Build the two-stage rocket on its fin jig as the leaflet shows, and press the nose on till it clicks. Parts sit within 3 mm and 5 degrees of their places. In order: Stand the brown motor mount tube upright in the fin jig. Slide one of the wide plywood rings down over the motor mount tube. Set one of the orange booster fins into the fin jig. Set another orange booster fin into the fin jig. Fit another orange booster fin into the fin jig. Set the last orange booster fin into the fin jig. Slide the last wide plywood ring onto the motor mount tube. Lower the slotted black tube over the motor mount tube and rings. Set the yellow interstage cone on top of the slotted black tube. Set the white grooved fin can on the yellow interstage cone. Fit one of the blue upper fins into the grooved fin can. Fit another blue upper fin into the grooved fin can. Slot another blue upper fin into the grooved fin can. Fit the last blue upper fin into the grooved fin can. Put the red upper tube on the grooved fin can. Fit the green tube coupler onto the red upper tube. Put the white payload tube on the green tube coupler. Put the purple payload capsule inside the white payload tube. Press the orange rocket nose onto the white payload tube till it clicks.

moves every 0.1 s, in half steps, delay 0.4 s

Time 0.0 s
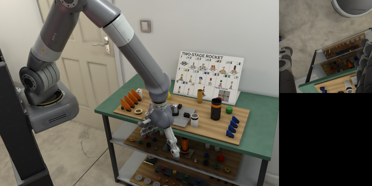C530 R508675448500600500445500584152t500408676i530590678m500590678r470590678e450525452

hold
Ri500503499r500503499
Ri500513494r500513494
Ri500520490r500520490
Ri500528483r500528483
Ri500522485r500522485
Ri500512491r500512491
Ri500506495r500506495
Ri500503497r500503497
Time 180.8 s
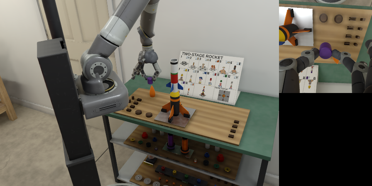C530 R501662586501600501413500549027t500474676i530598675m500524678r470599675e504526513

R565408460
R577418453
R583428448
R588438445
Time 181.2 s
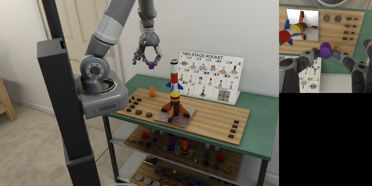C530 R507637582501600501413500549027t500474676i530595676m500524678r470598675e493516498

R585454447
R575472454
R546500472
R515522490e524512494
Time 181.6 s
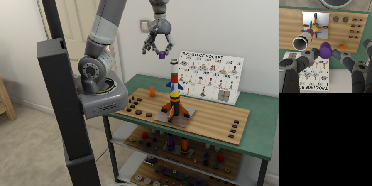C530 R524621571500600501413499549027t500474676i530595676m500524678r470597676e486512488

R500520500e517508498
R500508500e504502500
Re498500501
hold
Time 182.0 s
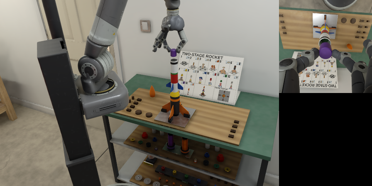C530 R535620564499600501413499549027t500474676i530595676m500524678r470597676e489513485

R500502500
R502510499
R501518497498502501500
R501522497
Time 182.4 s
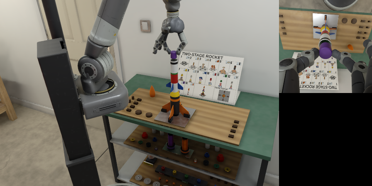C530 R535621564500600500413500549027t500474676i530595676m500524678r470597676e489514485

R500522500
R500524500
R502524499
R502516499
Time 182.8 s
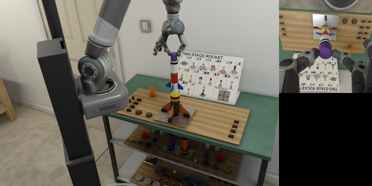C530 R535625564499600500413500550027t500474676i530595676m500524678r470597676e491515485

hold
hold
hold
Rt500505499m500492498
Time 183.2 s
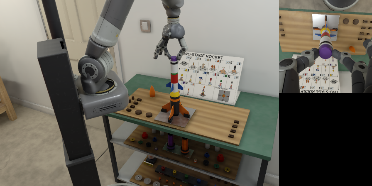C530 R535629564499600500413500550027t500474676i530595676m500524678r470597676e494516486

Rt500499500m500499500
Rt500498500m500501500
Rt500497500m500503500
Rt500497500m500504500
Rt500495500i500508496m500505500r500508496
Rt500496500i500517491r500516490
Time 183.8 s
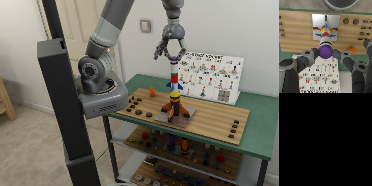C530 R535629563500600500413500550030t500472676i530595676m500525679r470597676e494516486

Ri500517490r500516490
Ri500516489r500516489
Ri500514490r500513490
R500492500t500497500m500503500r500510492
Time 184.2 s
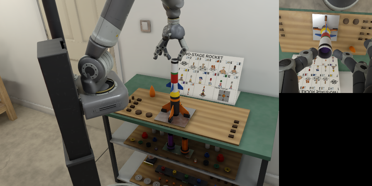C530 R535629563500600500413500550039t500468676i530602672m500530679r470604672e494516486

R500476500i500507495r500506495
R492464511
R482460530
R473484554t500497500i500502498m500503500r500501499
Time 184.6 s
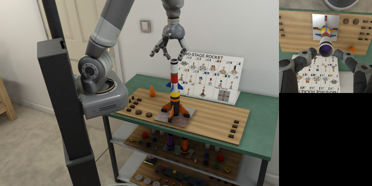C530 R535629563499600500413500550041t500467676i530620661m500531679r470620661e494516486

R464528575
R458558585
R454568587i500503497
R452568588
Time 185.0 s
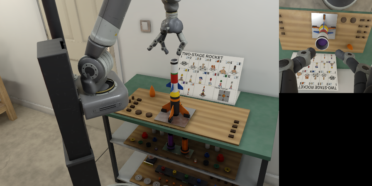C530 R532622570500600500413500550047t500464676i530623659m500534679r470624657e492515489

R454566587
R456566586e535546577
R456566586e529550578
R454566587504498498500e520552582
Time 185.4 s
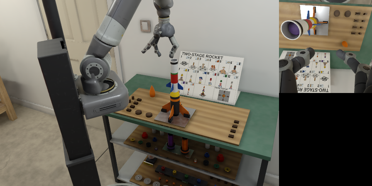C530 R522636589499600499413500550051t500462676i530622659m500536679r470625657e503523503

R453568585e512554585
R457574580e509560582
R463584573
R470594558
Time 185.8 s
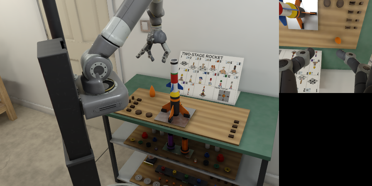C530 R513651608500600499413500549051t500462676i530622659m500536679r470625657e509534522

R479604541
R490608524
R496608509
R500588500
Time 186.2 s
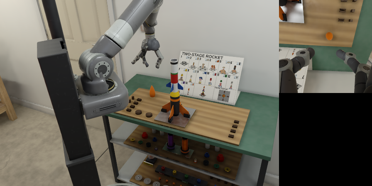C530 R504669624500600499413501549051t500462676i530622659m500536679r470625657e510548540

R502558499e513536511
R504530498
R501512497
hold
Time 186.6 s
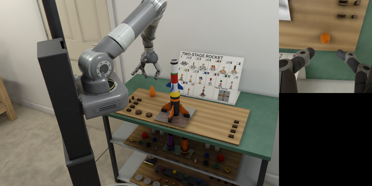C530 R503691627500600499413500549051t500462676i530622659m500536679r470625657e512562550

R500500500
hold
R502506499
R500518500
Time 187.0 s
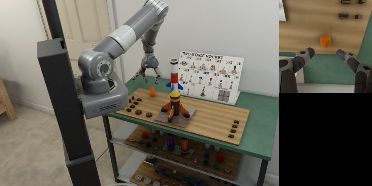C530 R503695627500600500413500549051t500462676i530622659m500536679r470625657e513564550

R500538500
R500560500
R500570500
R500566500
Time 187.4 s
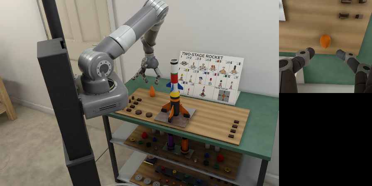C530 R503697627500600500413500549051t500462676i530622659m500536679r470625657e513566551

R500552500
R502536499
R500518500t500506500i500503498m500494500
R499506498
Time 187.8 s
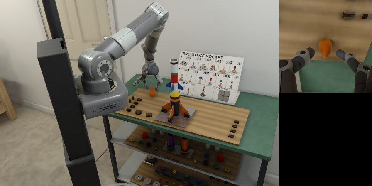C530 R503711627500600500413500549051t500462676i530622659m500536679r470625657e513575555

Rt500506500m500494500
Rt500506500m500494500
R500500500t500506500m500494500
Rt500506500m500494500
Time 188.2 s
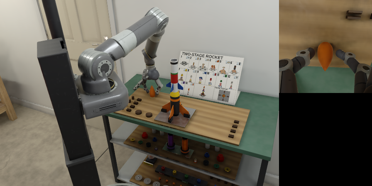C530 R503716627500600500413500549044t500465676i530623658m500532679r470625657e513579556

R500500500t500505498i500499501m500491497r500499501
Rt500515494i500494505m500475490r500494505
Rt500525490i500493506m500461482r500493506
Rt500528488i500492506m500458479r500492506
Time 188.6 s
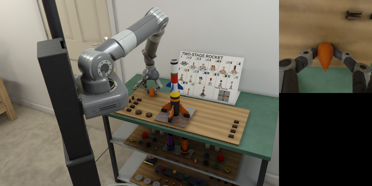C530 R503716627500600500413500549034t500470677i530625657m500528679r470625657e513578556

R500490500t500528488i500492506m500458479r500492506
R500474500i500492506r500492506
R500448500i500492505r500492505e504466482
R499418498t500527489i500492505r500492505e505448472
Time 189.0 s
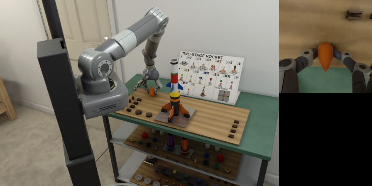C530 R503716627500600500413500549031t500472675i530618662m500526678r470618662e513579556

R502392499i500492505r500492505
R501382497i500492505r500492505
R505380488i500492505r500492505
R511380478i500493504r500493504
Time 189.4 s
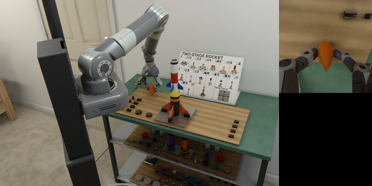C530 R503705627500600500413500549030t500472675i530608669m500526678r470608669e514571553

R519386464
R525392450e499430428
R532402437
R539412426
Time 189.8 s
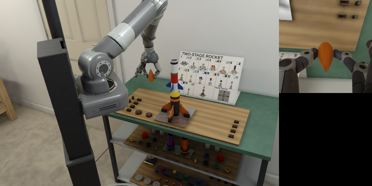C530 R504679625501600501413500549030t500472675i530599675m500526678r470599675e512553543

R543416420
R543420417
R543422417
R543422417
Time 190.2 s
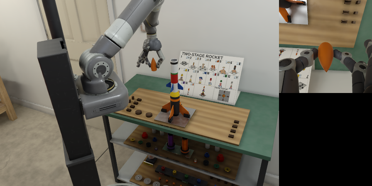C530 R511657611501600501413500549030t500472675i530597676m500526678r470597676e510537526

R543420417e465454416
R542420415
R544422414499502503500
R545422416
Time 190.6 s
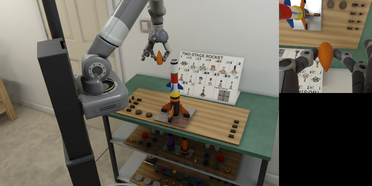C530 R520640593501600501413500549030t500472675i530597676m500526678r470597676e504524506

R544436421
R538466429
R527498449
R513522477
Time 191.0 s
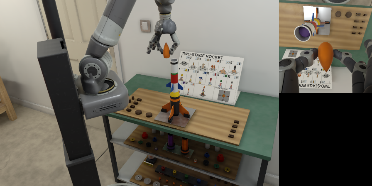C530 R529622575500600502413499549030t500472675i530597676m500526678r470597676e492515490

R503526496
R501514502
hold
hold
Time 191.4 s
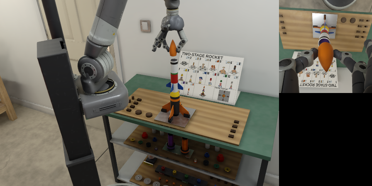C530 R535620563499600501413499549030t500472675i530597676m500526678r470597676e488513485

hold
R502510499t500534485m500448470r500499500
R502520499501500502500t500536484i500499500m500446468
R502522499t500536483m500446467r500499500
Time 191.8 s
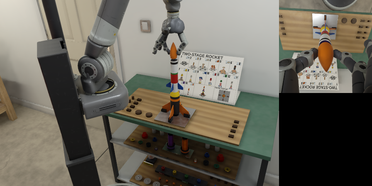C530 R535622564499600501413499549030t500472675i530597676m500526678r470597676e489514485

R502520499i500499500r500499500
R502520499
R502520499
R500520500
